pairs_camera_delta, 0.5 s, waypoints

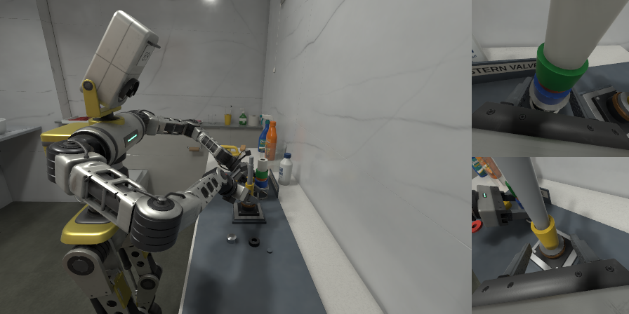R 40 151 861, 50 39 77, 74 26 -62, 76. L 111 128 1016, 78 61 -12, -38 32 -87, 71. Base. Camera 539, 4 -94 -35

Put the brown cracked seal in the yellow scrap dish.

R: position x=+8 y=+6 z=+13 rotation rx=+0.0 ry=+0.0 rz=-0.1 grip=-38 | L: position x=-27 y=-20 z=+5 rotation rx=+0.2 ry=-0.1 rz=+0.4 grip=+29
